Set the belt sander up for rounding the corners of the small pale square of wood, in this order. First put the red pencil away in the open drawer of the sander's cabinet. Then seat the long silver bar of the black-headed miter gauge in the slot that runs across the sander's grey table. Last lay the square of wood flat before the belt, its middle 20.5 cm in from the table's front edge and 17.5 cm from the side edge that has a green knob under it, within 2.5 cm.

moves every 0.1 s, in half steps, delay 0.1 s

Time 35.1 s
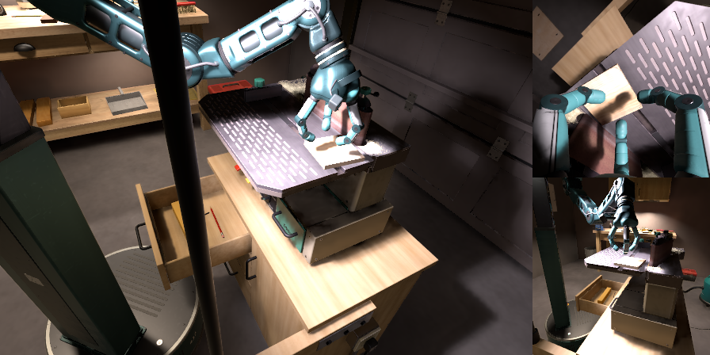C539 R535585389501600500423500564084t500450652i543525652m457525652e460554404

Rt500476498i522513498m478513498
Rt500488498
hold
Rt500498500
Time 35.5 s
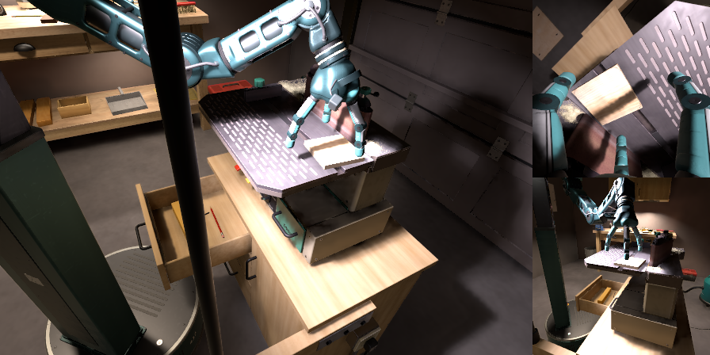C539 R535585389501600500423500564148t500416653i572542652m428542653e460554404

hold
R498506501t500510500i495497500m505497500
R497520499498498501500t500512500i490494500m510494500
R497532499t500503501i495497502m505497502
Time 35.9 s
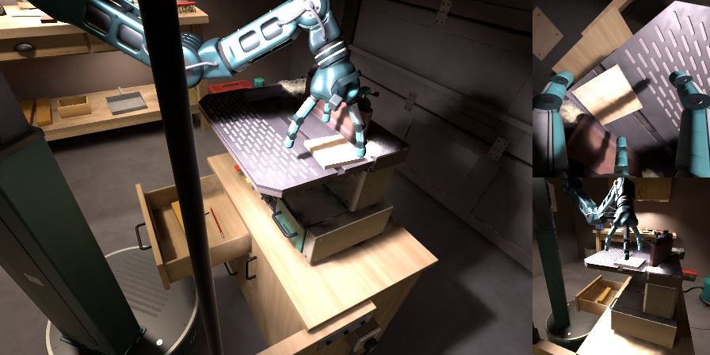C539 R535587389501600500423500564137t500424653i567539653m433539653e460554404

R497536499t500509502i485491503m515491503
R497532499t500500499i497498499m503499499
R497528499i501500498m499501498
R500518500t500499498i505503498m495503498
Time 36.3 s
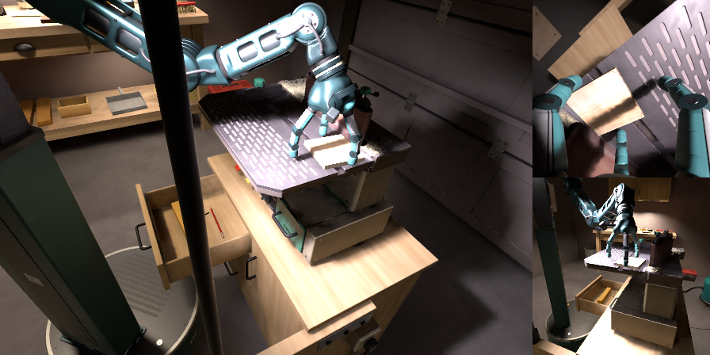C539 R534593388500600500422500563126t500426653i560535653m439535653e458557404

R500510500t500507501i492495501m509495501
Rt500502500i501500500m500500499
hold
Rm495503499
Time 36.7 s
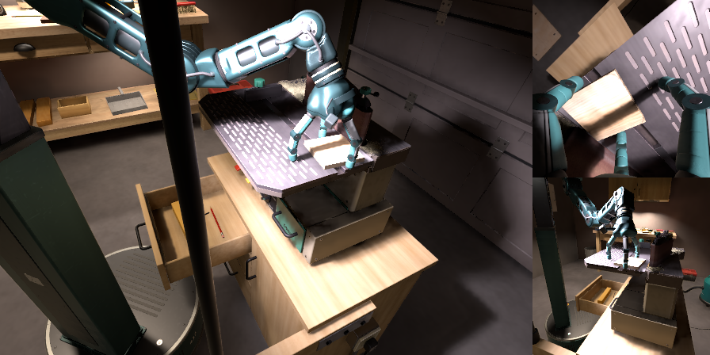C539 R534594388500600500422500563124t500429653i561535653m439535653e458557404

Rt500507500i502501499m515491502
Rm515491502
Rt500506500
Rt500507500
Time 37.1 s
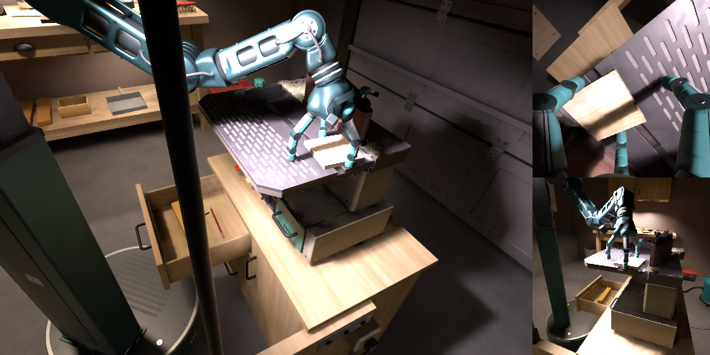C539 R534594389500600500422500563119t500433653i563536652m445532654e458557404

Rt500508500
Rt500509500
Rt500510500
Rt500512500
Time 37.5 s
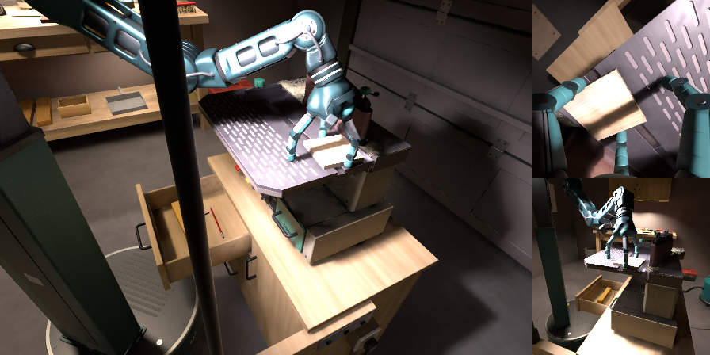C539 R534594388500600500422500563118t500435652i563536652m444532653e458557404

Rt500513500
Rt500514500
hold
hold
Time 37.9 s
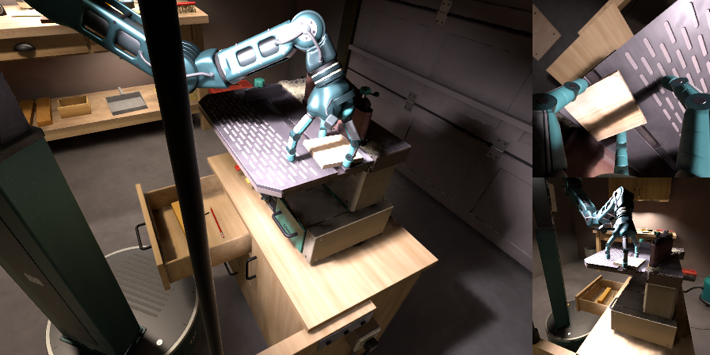C539 R534594388500600500423500563118t500438652i563536652m442533653e458557404

R499486503
R498472501
R502462499
R500464500
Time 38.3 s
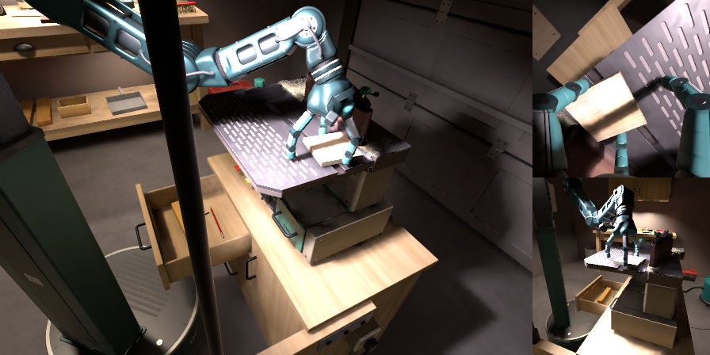C539 R534590389500600500423500563118t500439652i563536652m441534653e459556404

R500474500
hold
hold
hold
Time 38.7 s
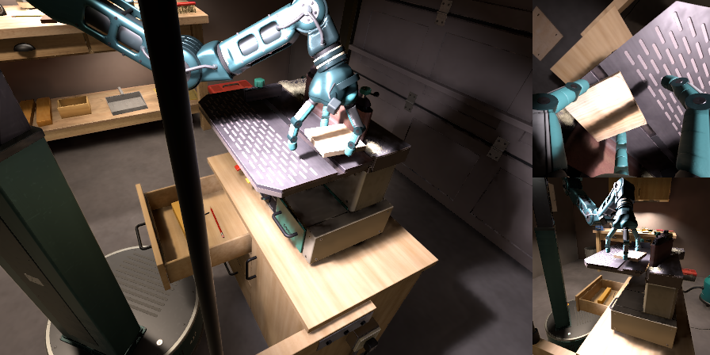C539 R534587389500600500422500563118t500439652i563536652m441534653e460555404

R491498518
R479494541
R466492567500498500500
R458490584
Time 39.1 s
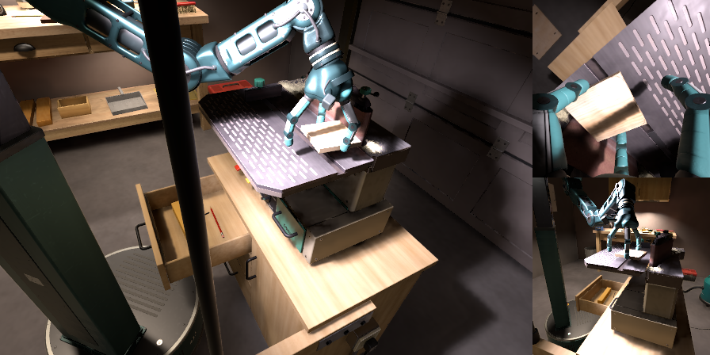C539 R530586398500600500422500563118t500439652i563536652m441534653e458558408

R452490596501498502500
R451488597
R451488597501498502500
R451490597
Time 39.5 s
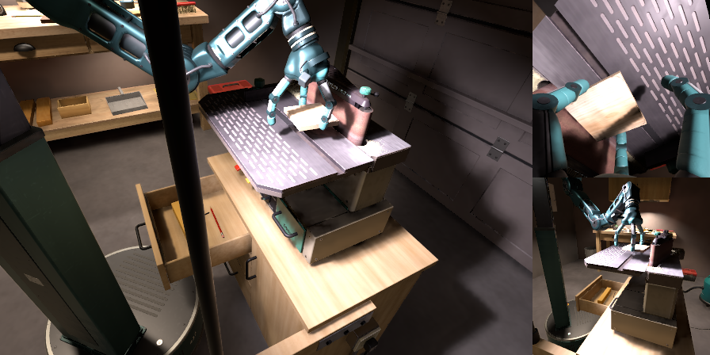C539 R521584415500600500422500562118t500439652i563536652m441534653e453564418

R450490599
R451490598500498500500
R459500586
R466514569
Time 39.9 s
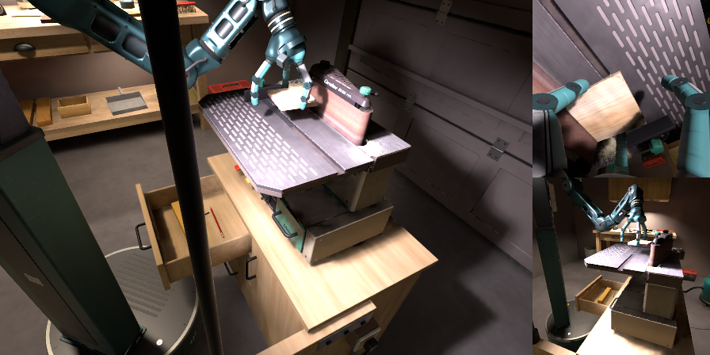C539 R510583436500600500421501561118t500439652i563536652m441534653e448566429

R479538539
R493554514
R500554500
R502538499
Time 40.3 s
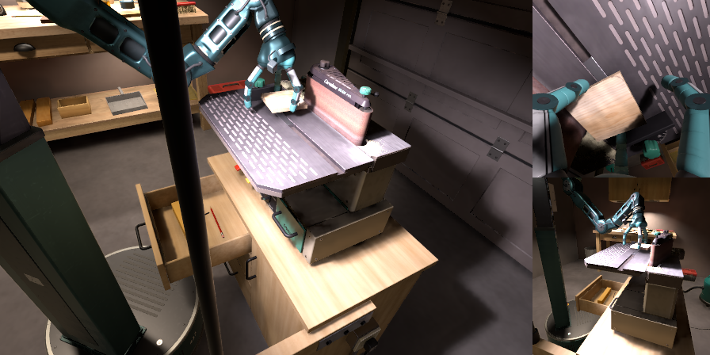C539 R508592439500600500421500561118t500439652i563536652m441534653e443571430

R499520498
hold
hold
hold
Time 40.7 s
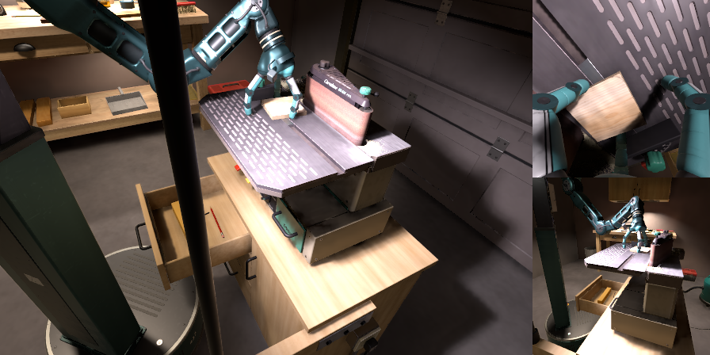C539 R508594439500600500421500561118t500439652i563536652m441534653e442572430

Rt500498500m509495501
Rt500499500m503498501
Rm499500500
Rt500501500i501501500m498501500
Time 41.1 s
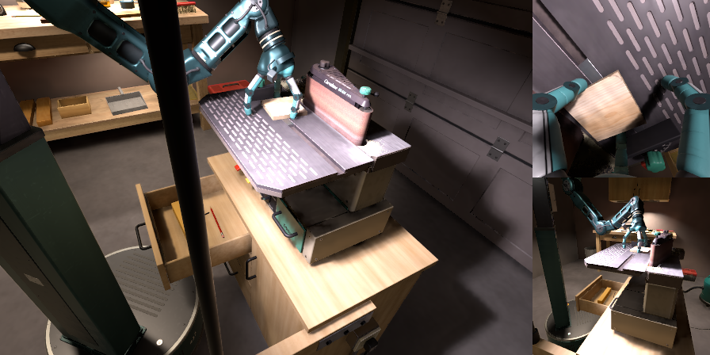C539 R508594439500600500421500561120t500436652i563536652m441534653e442572430

Rt500500501i502501500m498501500
Rt500499500i503502500m498501500
Rt500497500i504502500m496502500
Ri501501500m496502500
Ri499499500m497502500
Rm498501500
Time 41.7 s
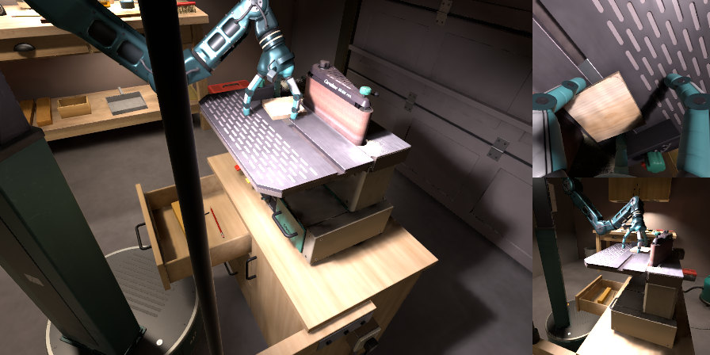C539 R508595439500600500421500561128t500434652i565538652m435537653e442572430

R500498500
R500482500
R500462500t500499500m501500500
R498442501501500497500t500495500i499500500m502499500
R496430500503500492500t500494500
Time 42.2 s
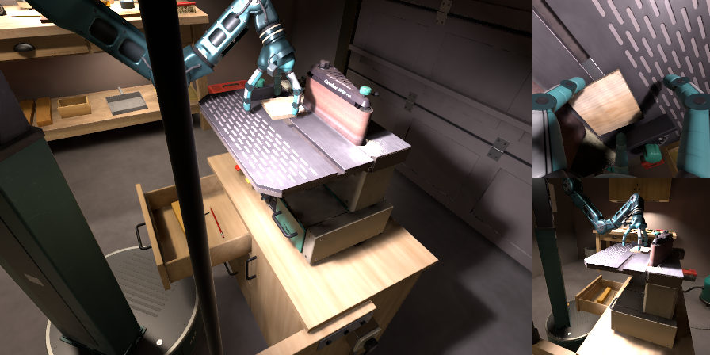C539 R508588439501600500421500561129t500432652i565537652m435537653e444569431

R488422497505500482500t500495500
R482422495507500472500
R478428495507500468500
R480436494508500470500t500499500
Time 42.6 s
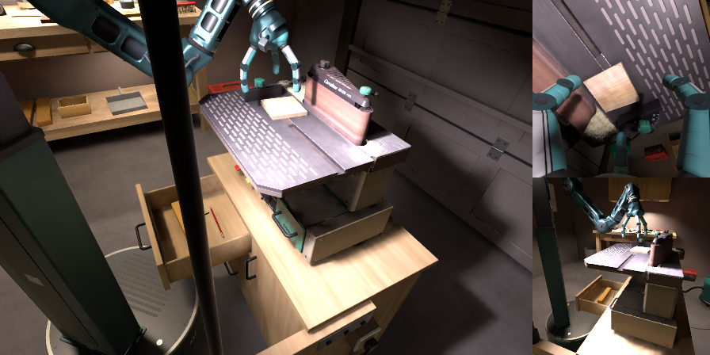C539 R506572439518598505422511561131t500427652i564537652m436537653e444570431

R484452494505500478500
R489468496504500485500
R496484500
R498494501
